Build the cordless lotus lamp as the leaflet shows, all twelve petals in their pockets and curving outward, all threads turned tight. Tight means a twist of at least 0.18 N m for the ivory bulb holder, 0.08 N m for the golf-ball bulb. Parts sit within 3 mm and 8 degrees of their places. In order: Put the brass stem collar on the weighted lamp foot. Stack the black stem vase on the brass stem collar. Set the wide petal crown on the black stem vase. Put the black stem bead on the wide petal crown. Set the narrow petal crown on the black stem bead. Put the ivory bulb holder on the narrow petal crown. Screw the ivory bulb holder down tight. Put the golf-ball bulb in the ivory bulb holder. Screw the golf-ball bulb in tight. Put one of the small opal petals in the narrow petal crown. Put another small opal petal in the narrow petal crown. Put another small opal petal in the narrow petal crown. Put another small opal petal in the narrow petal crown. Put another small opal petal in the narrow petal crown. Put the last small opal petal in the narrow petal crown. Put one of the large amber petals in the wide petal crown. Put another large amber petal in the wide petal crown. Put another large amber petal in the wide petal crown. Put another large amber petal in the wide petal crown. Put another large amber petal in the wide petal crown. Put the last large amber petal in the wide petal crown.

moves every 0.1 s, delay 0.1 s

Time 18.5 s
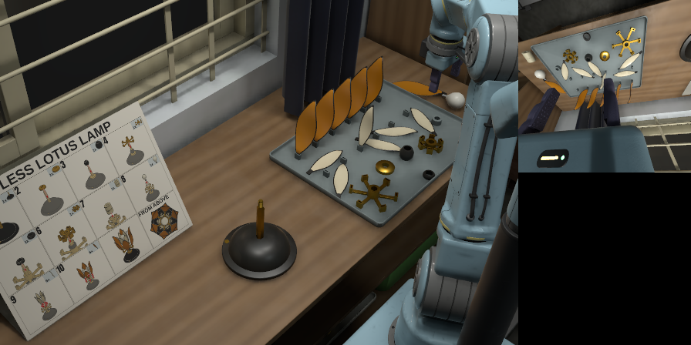C543 R594712545500600500431500427072e591638467

hold
R499504501
R497511502500498499483
R493525505501491495500
R490538508502482489500
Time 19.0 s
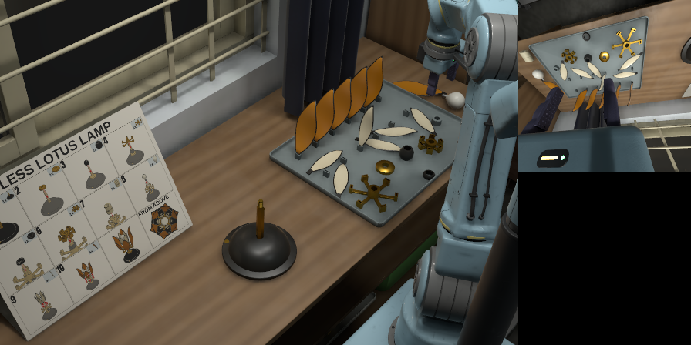C543 R593715546502600500433501426060e591638468

R487549511502474483500
R486552513501469480500
R484555513498467478500
R484554513496468477500
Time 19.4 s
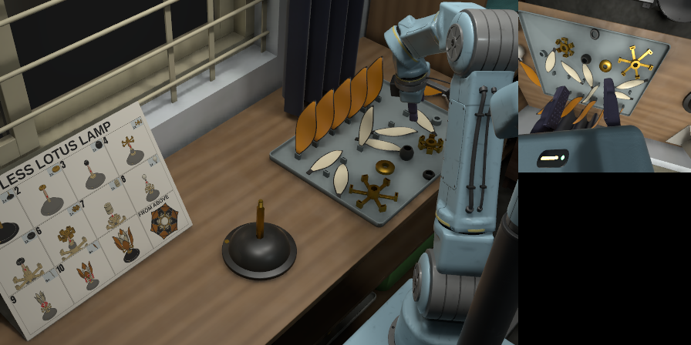C543 R587737551526596507471515405055e587642478

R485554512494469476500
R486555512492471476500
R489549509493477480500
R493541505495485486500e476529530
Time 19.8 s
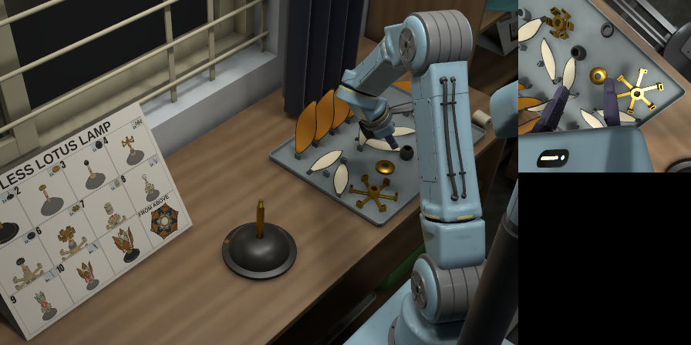C543 R581761556553584515519506402055e574654497

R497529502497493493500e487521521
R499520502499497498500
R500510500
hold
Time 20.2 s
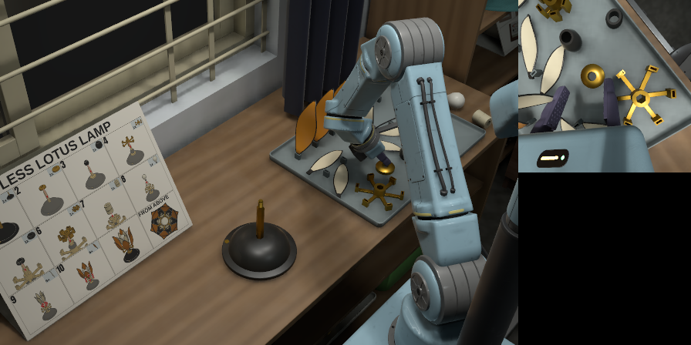C543 R580773557559579518529500404055e566663506

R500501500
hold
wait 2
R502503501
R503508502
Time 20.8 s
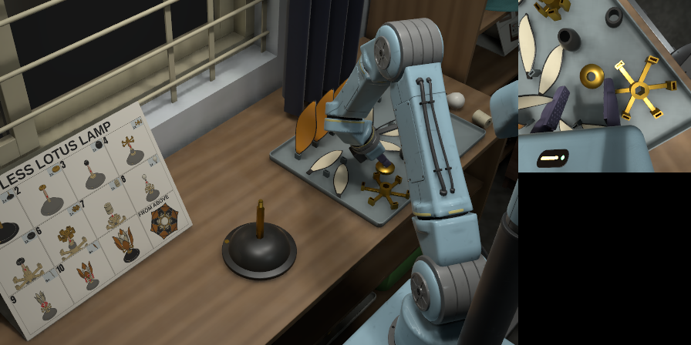C543 R580773557559579518529500404055e566664507

R505513503
R507517504
R508516503
R506513502
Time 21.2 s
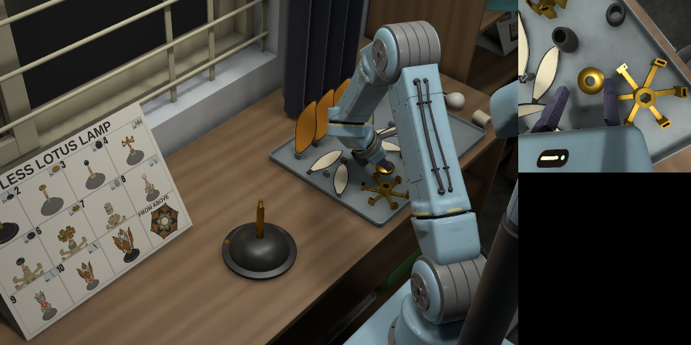C543 R582778558559579518529500404055e566667510

R504509501
R502506501
hold
hold
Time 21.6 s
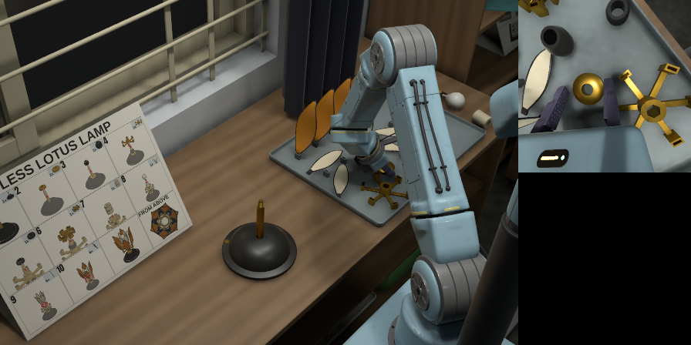C543 R584783559559579518529500404055e566670513

R500500500500500500495
hold
R500500501
hold
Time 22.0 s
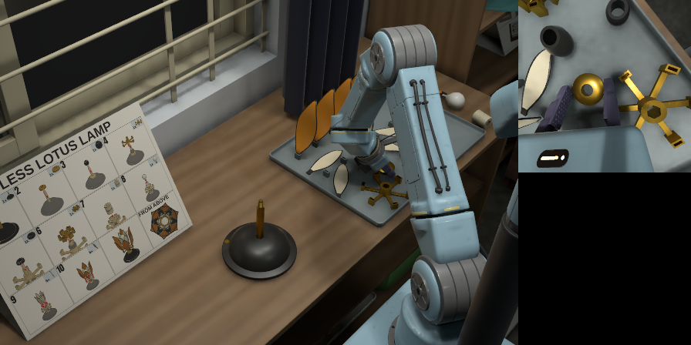C543 R584783559559579518529500404050e566670513

hold
R500500500500500500460
R500500500500500500460
R500500501500500500460
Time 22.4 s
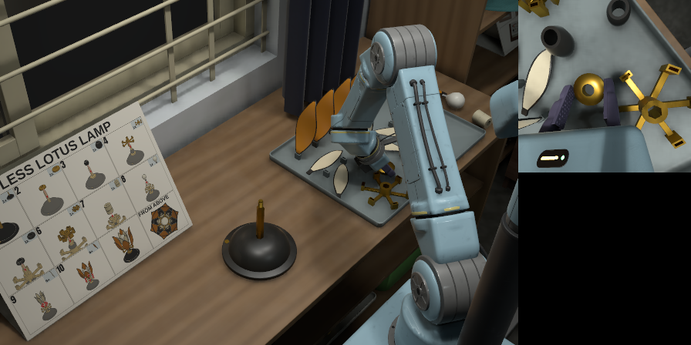C543 R584783559559579518529500404046e566671513

R500500501500500500490
R500500500500500500490
R500500500500500500490
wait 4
R500498500
R500494500e501494500
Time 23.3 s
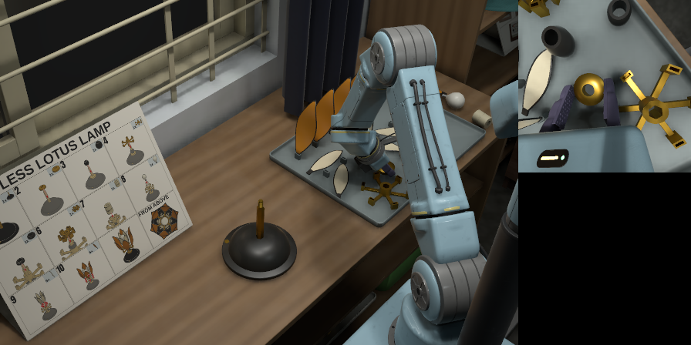C543 R584783559559579518529500404045e566671513

R500487500e501487501
R499480500e500481500
R499475500e500477498
R500474500e501476497
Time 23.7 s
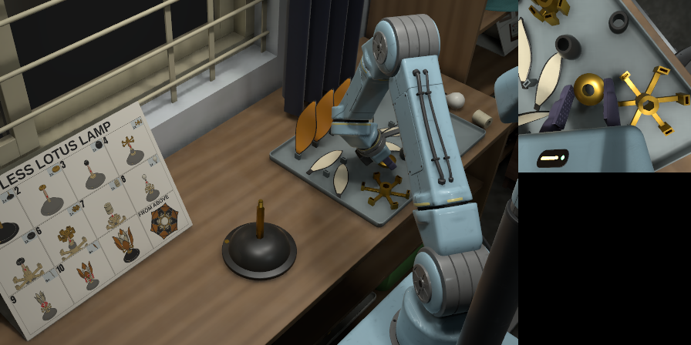C543 R584776559559579518529500404045e566665513

R500478500e500479499
R500480500e500480500
R500480500e500480500
R500480500e500480500
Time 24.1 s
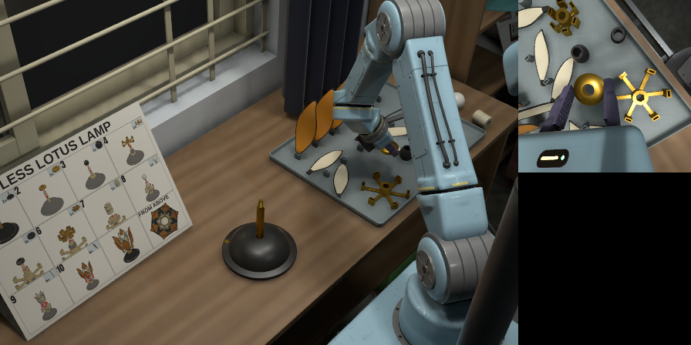C543 R584766559559579518529500404045e566655512

R500480500e500480500
R500480500e500480500
R500480500e500480500
R500479500e500480500
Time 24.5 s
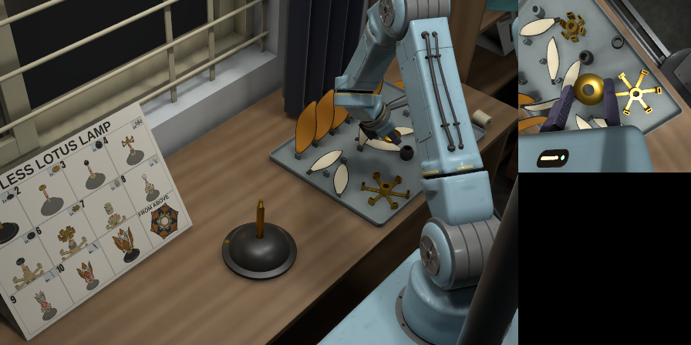C543 R584757559559579518529500404045e566646512

R500480500e499480500
R500483500e499482502
R500488500e498486504
R500495500e499494503
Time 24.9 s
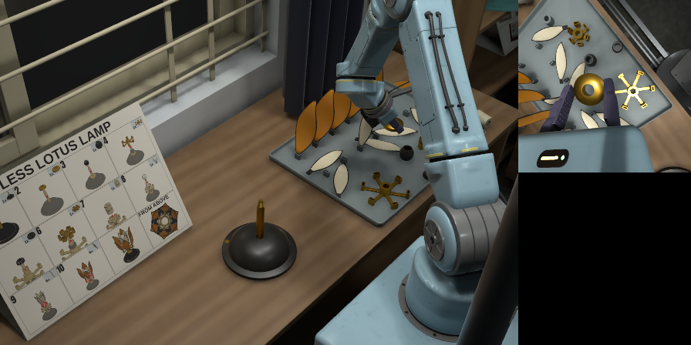C543 R584749559559579518529500404045e566638512

hold
hold
hold
hold
R494498495
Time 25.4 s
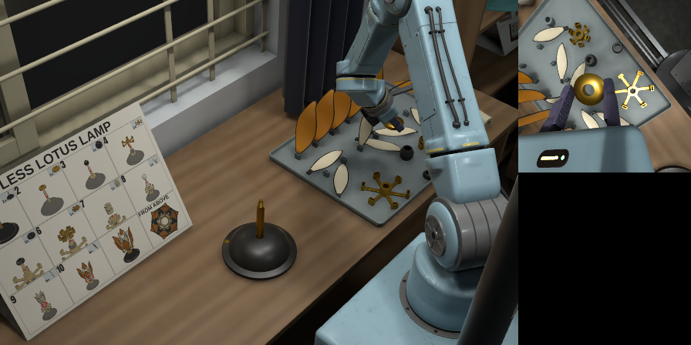C543 R584748559559579518529500404045e566636513

R486497489
R473496479
R464494470
R456492464
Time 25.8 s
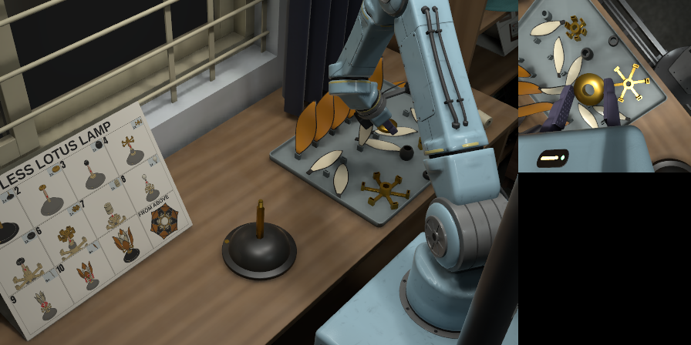C543 R578748554558579518529500404045e562634510

R453490462
R452489461499500499500e478491481
R453490461e480493483
R453490461
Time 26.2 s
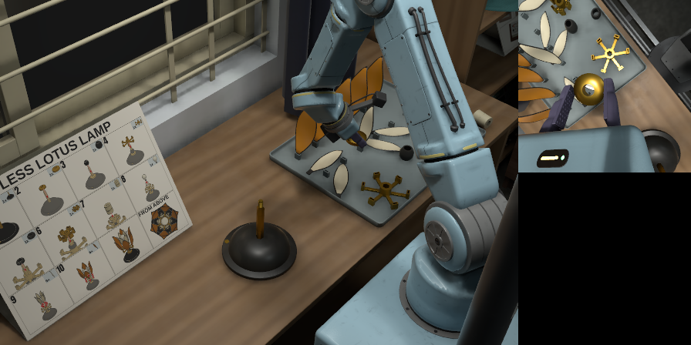C543 R558743537559579518530500405045e552630502

R452491461
R451492461
R452494462499501500500
R452496461
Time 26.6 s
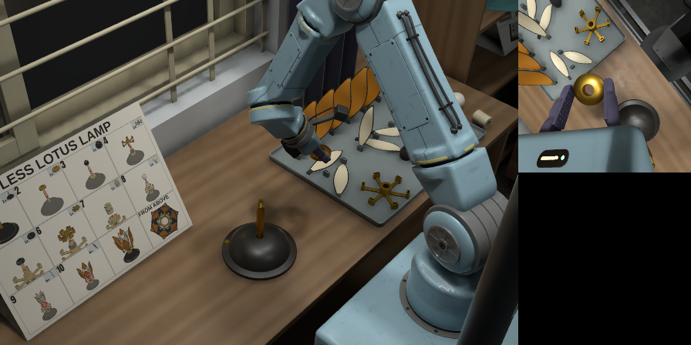C543 R536740520559579518530499405045e541628493

R451498461
R453501462e474511487
R456504464499500500500e474514490
R462506469
